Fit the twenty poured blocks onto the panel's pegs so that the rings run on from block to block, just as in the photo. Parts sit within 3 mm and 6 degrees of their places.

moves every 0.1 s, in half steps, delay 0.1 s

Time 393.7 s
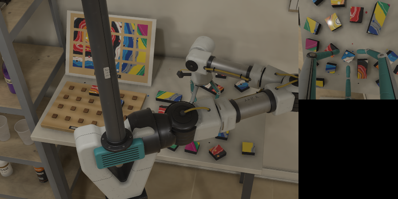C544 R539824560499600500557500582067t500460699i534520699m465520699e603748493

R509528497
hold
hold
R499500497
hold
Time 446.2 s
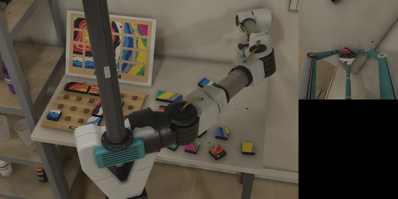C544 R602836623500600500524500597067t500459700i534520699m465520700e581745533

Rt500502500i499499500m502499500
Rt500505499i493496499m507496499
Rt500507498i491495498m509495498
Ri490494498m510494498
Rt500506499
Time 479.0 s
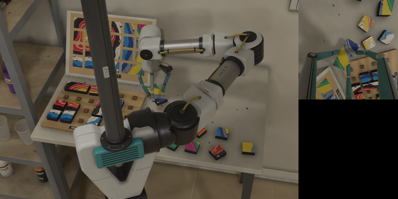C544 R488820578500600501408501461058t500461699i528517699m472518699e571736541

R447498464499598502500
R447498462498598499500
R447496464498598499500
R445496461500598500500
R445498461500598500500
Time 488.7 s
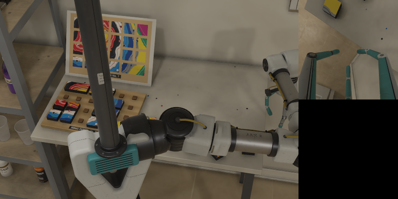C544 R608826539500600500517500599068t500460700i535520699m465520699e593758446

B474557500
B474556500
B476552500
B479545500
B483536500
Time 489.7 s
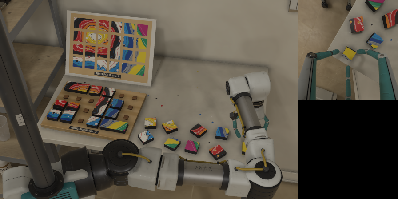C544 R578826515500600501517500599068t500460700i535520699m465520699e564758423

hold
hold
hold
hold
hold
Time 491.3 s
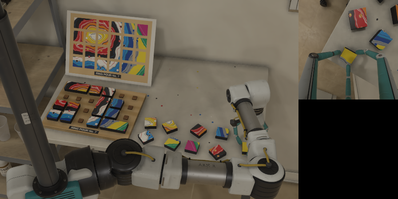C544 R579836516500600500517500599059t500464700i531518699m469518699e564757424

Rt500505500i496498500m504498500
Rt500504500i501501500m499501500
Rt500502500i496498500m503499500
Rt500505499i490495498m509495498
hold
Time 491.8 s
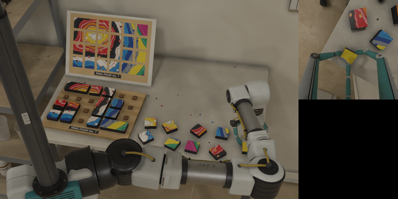C544 R579836516500600500517500599053t500470699i529517699m470517699e564757424

R498492499t500506498i490495498m510495498
R498470499e500506506
R496446501t500505499m510496498e500504506
R482422505500496500500t500502500i490497498m511497498e501502511
R460414512500488500500i489498498m511498498e502498520
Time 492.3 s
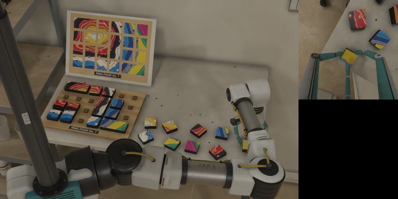C544 R579834516500600500517500599047t500474698i528514699m471514699e564758424

R424424526500472500500
R393444537498452499500
R376466544498432499500m511499498
R374482545498418499500i489498498
R379492542500410500500e502484559
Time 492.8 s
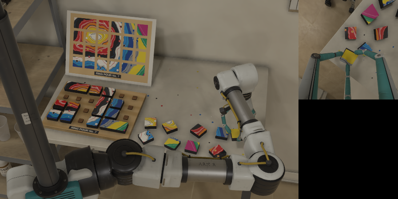C544 R565821521500600500496500600047t500474698i528514699m471515699e565756429

R384496540500406500500t500501500i489499498e500488557
R386498539499404502500e498488563
R388498539499404502500e497484566
R388496539499404502500e495484566
R388498539499404502500
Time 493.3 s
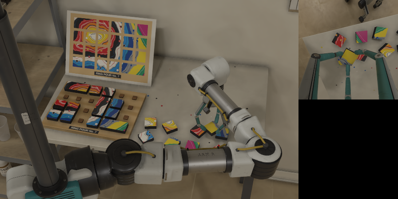C544 R543820530501600500439501579047t500474698i528515699m472515699e565753440

R388496539502404501500
R389498537502404501500t500500501m511499498
R389498537500404500500i488499498
R388496539499404502500
R388496539499404502500t500503499i491496498m509496499
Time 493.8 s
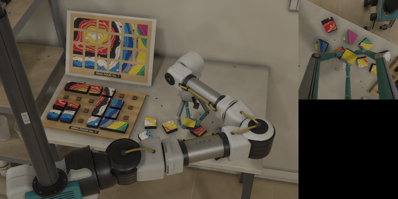C544 R522821538501600500404501527047t500473699i528515699m472515699e563748455

R388496539499404502500
R389496537502404501500m510496498
R389498537502404501500i490497498
R389498537502404501500e458476589
R388498539499404502500e452474589
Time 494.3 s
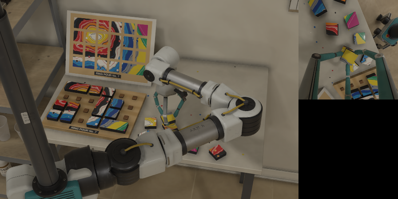C544 R499820546500600500409500458047t500474699i528514699m472514699e555743477

R388496541500404500500e445472591
R383496542500406500500e441474590
R374498543502412501500m510497498
R367500547502422501500i489498498
R372508544501440503500
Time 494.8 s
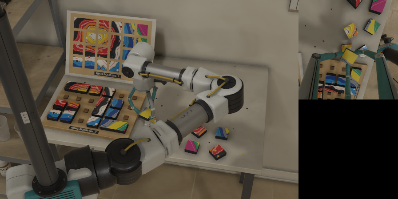C544 R479821554501600500446500416047t500474699i528514699m472514699e545739492

R386518539500460500500
R420530524
R453536514
R480530504t500502499
hold
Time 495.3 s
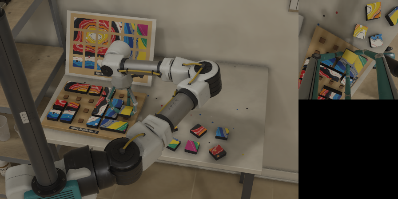C544 R460825561501600499471500404047t500474699i528514699m472514699e532738506

R497506497501500503500m510498498
Re503494497
hold
R499496497
hold
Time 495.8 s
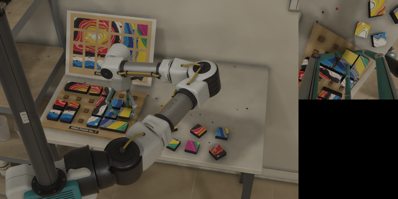C544 R459827562500600500471500404047t500474698i528514699m472515699e531738507

Rt500501500m511498498
Ri489498498
hold
hold
R499496496
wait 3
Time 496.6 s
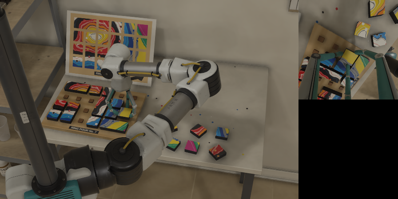C544 R459827561500600500471500404047t500474698i528514699m472515699e531738506

R501506498501502498500
R501516498
R501520498500504500500
R501520498500502500500
R499514497
R499510497t500501500
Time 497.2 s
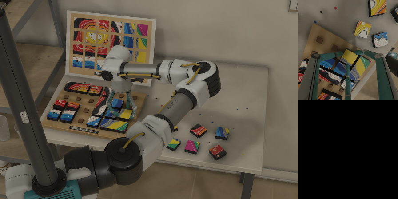C544 R459830561500600500470500405047t500474698i528514699m472515699e531739507

hold
R499502497m511497498
hold
hold
Rt500501500i494499499m505499499
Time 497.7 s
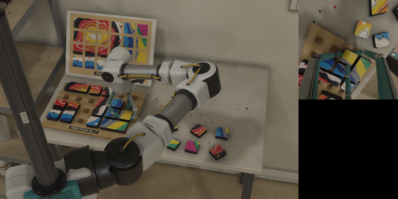C544 R460831561500600500470500405047t500474699i528514699m472515699e531739507

Rt500501500i500501500m500500501
Rt500499500i501501500m499501500
Rt500498500i501501500m498501500
Rt500497500i501501500m497501500
Rt500497500i502502500m496502501
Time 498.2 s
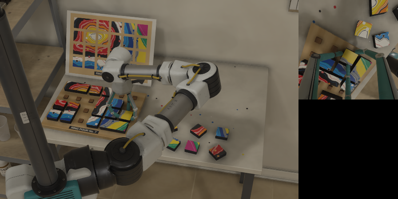C544 R460831561500600500470500405050t500472699i531515700m472515699e531739507

Rt500497500m495503501
Rm494503501
Ri499500500
Rm493504501
R497486497t500493500i503502500m488507501
R497464497t500492500i504503500m486509501
R513444494i503503500m485509501
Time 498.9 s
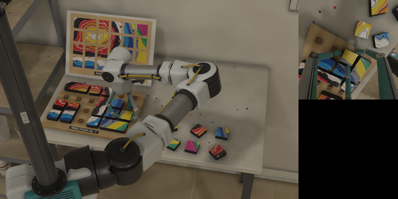C544 R460831561500600500470500405060t500464699i533517700m469518699e531739507

R539436485t500497501m488506501
R575444476m501499500
R609460468m508496500
R632476463
R644488459m505497500
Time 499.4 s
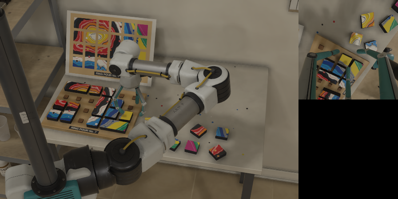C544 R471821558500600500470500405070t500460700i535520700m462522700e538738500

R649492456
R651494457
R651496457
R651498457
R649498456
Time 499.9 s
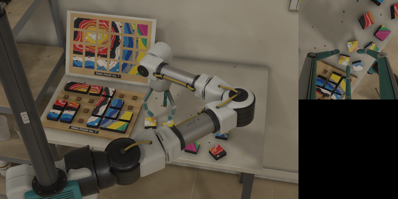C544 R500820551499600500470500405068t500460700i535520700m464520700e554742479

R649498456
R649498456e531526399
R651498457e525528405
R651498457501502498500e520530412
R651500457e516530419
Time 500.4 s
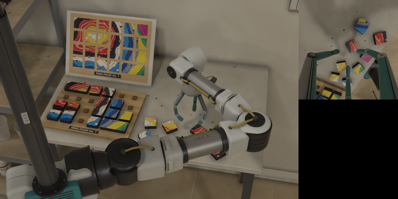C544 R529820543500600500470500405068t500460700i535520700m464520700e562747458

R642510458
R626522463
R593536472
R559546481
R527544490
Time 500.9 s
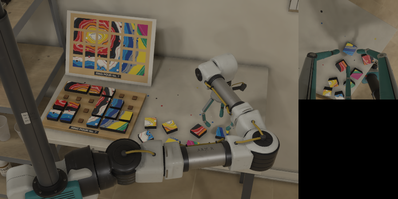C544 R554824537499600500469500405068t500460700i535520700m464520700e564752445

R510530495
hold
R499502497
hold
hold
hold
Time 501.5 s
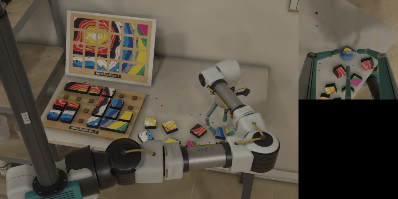C544 R556829536500600500469500405068t500460700i535520700m464520700e565752443

R497514497
R497530497500498500500
R497540497
R496536499
R499524497
hold
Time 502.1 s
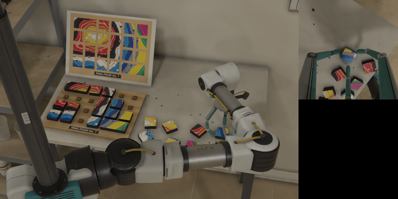C544 R556834536500600500470500405068t500460700i535520700m464520700e565751444

hold
Rt500503500i497499500m503499500
Rt500509500i492496500m508496500
Rt500502500i498499500m502499500
Rt500506499i493496499m507496499
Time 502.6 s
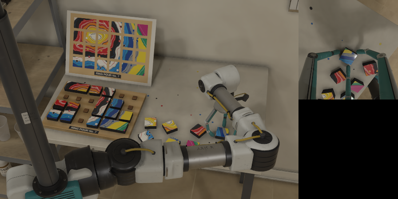C544 R556836536500600500470500405057t500466700i530517700m469518700e565751444

Rt500508498i490494498m510494498
Ri490494498
Rt500506499i491496498m510495498
Ri490497498m510496498
R497492497
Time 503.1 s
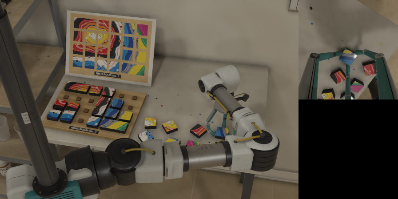C544 R556836536500600500470500405050t500470699i528515699m471515699e565751444

R497472497t500503500i490496498m510497498
R494448500
R483424507e498502512
R465414516i490497498e497502522
R434424533
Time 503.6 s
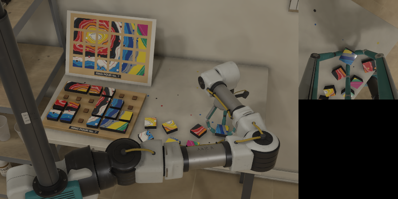C544 R555829536500600500470500405049t500471699i528515699m471515699e564752444

R405442551m510498498
R382464564
R370482569t500503499
R367490572
R365494572m511498498
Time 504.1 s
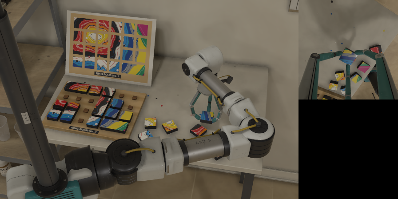C544 R536820547501600500470500405049t500471699i528515699m472516699e561747460

R364496573
R364498573i490498498m510498498
R362498573
R362496573501498503500e436470612
R363496571e428472611
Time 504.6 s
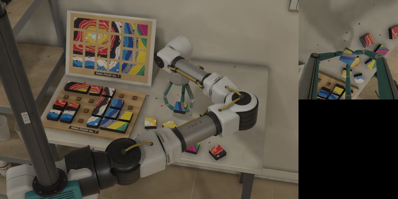C544 R513820560501600500470500405049t500471699i528515699m472516699e554742478

R365496572e420470609
R365498572
R365498572
R365496572
R365496572t500502500
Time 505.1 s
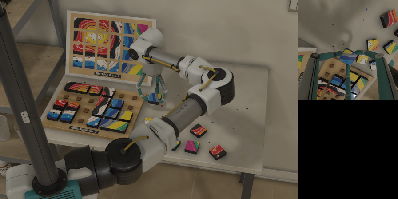C544 R485820576500600500471500404049t500471699i528516699m472516699e535737503

R364498573i489498498
R368502570e383496582
R378510563
R397516552
R430528534
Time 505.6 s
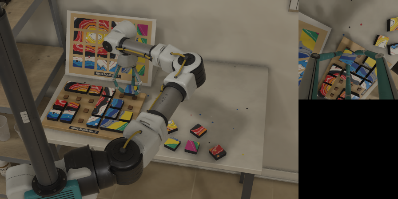C544 R460821590500600499471499404050t500471699i528516699m472516699e514736518

R460534519
R483528507m511498498
hold
hold
Rt500501500
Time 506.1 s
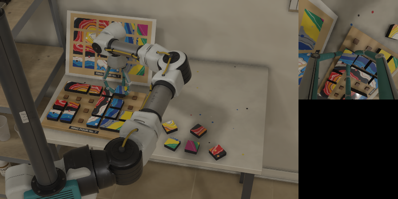C544 R454827594500600500471500404050t500471699i528516699m472516699e509738521

hold
hold
R499508496501498498500
R497518495
R497522495
R497520495500500500500
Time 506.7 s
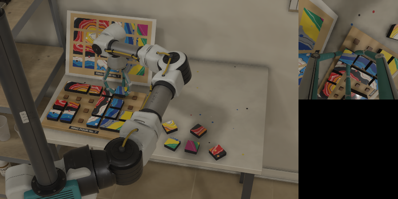C544 R454828594500600500472500404050t500471699i528516699m472516699e508740521

R497514497
R499510497
Ri489498498
Rm510498498
hold
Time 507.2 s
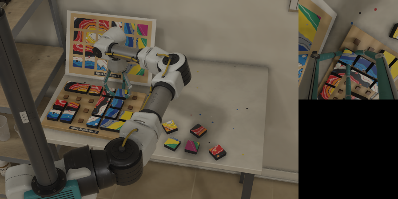C544 R453831594500600500471500404050t500471699i528516700m472516699e508741521

hold
hold
Ri491499499m507499499
Rt500501500i497500500m502499500
Rt500499500i501500500m499500500
Rt500498500i501500500m499501500
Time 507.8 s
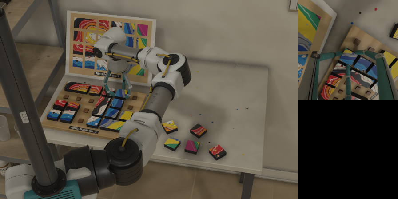C544 R453831594500600500471500404050t500471699i529516700m472516699e508741521

Rt500497500i501501499m498501500
Ri501501499m497502500
hold
Rt500499500i500501500m496502501
R497496495t500497500i502502500m494503501
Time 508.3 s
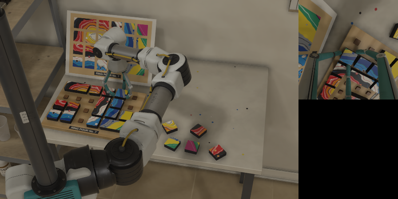C544 R454831594500600500471500404054t500468699i531517699m472517698e508741521

R497478495t500492500i504503500m489506501
R500456494m488506501e503476497
R513440481m488506501
R531436464m493503501
R559450437m503498500
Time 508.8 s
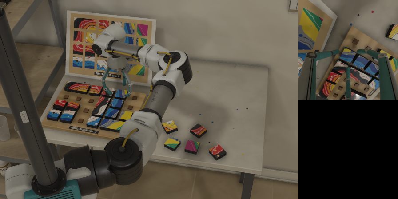C544 R454826593500600500471500404072t500460699i535520699m459523699e509738521

R580464417500502500500m506497500
R593480402m506497500
R598488395498504499500e613504417
R601494392e610508410
R601496392498504499500e605510404
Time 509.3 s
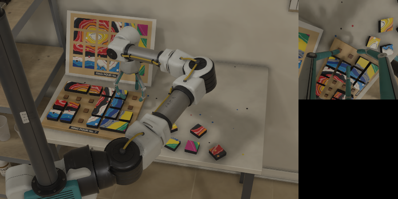C544 R472820575500600501470501405068t500460699i535520699m465520700e532736505

R599498389
R599498391498504499500
R599498391
R601498392498504499500
R601496392
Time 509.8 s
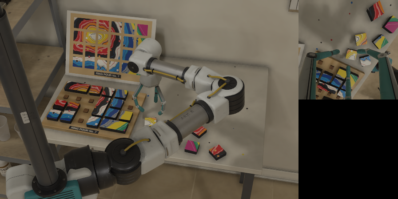C544 R490820557500600500468500405068t500460699i535520699m465520700e548739489

R601496392500504500500
R599496391
R599498391498504499500
R600502394e538544357
R598506395e530544358
